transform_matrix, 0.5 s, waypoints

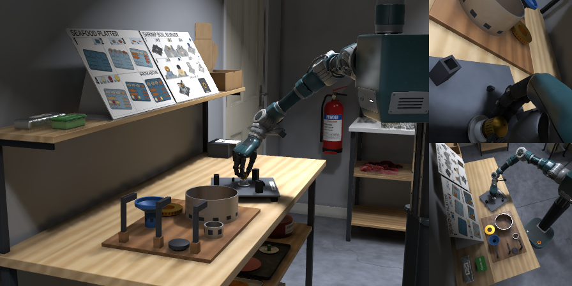R 359 -567 894, 12 -6 -99, 72 69 4, 19, tips 14 29 124, 23 62 125, 6 64 125, -10 43 56, -22 42 51. Base. Camera 590 1384 1390, -6 -98 -19, -100 6 0
matrix: -0.683 0.721 0.116 0.359 0.720 0.692 -0.061 -0.567 -0.124 0.042 -0.991 0.894; gripper: 0.019; thumb: 0.014 0.029 0.124; index: 0.023 0.062 0.125; middle: 0.006 0.064 0.125; ring: -0.010 0.043 0.056; little: -0.022 0.042 0.051
base: 0.000 0.000 0.000

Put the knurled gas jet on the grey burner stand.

matrix: -0.453 0.887 0.091 0.359 0.883 0.461 -0.087 -0.565 -0.119 0.040 -0.992 0.892; gripper: 0.004; thumb: 0.015 0.042 0.120; index: 0.023 0.058 0.123; middle: 0.006 0.058 0.123; ring: -0.011 0.043 0.055; little: -0.021 0.042 0.052
